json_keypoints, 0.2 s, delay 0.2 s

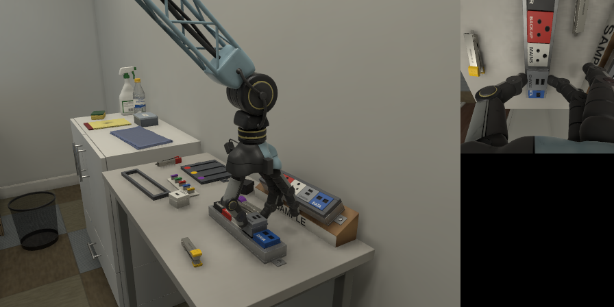R 800 -269 71, 3 -1 -100, 98 -18 3, 35, tips 0 -30 176, 30 95 176, 0 28 178, -30 94 177. Camera 288 -789 459, 62 72 -32, 76 -65 -1
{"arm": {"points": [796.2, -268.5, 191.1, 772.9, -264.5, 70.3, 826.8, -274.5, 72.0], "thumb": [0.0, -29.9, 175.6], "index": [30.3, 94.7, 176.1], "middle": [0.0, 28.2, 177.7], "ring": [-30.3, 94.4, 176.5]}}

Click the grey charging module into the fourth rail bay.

{"arm": {"points": [796.5, -268.9, 180.9, 780.4, -266.3, 60.3, 820.0, -273.6, 61.6], "thumb": [0.0, -13.2, 170.0], "index": [30.3, 95.0, 176.0], "middle": [0.0, 1.9, 168.0], "ring": [-30.3, 95.1, 175.9]}}
